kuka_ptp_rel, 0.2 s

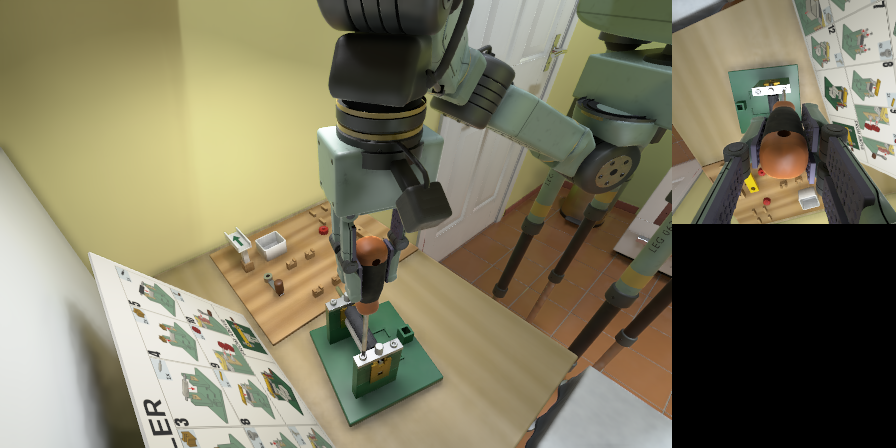R joints 8 116 -80 50 -75 113 -44, 797 204 289, 0 0 -100, 100 1 0, 31. Torso joints 586. Base. Camera 895 415 532, -22 -75 -62, -96 29 -1

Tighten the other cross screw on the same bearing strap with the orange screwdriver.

PTP_REL {A1 0.31, A2 -0.69, A3 1.51, A4 0.85, A5 -1.33, A6 0.16, A7 -24.76}
GRIP(0.2)
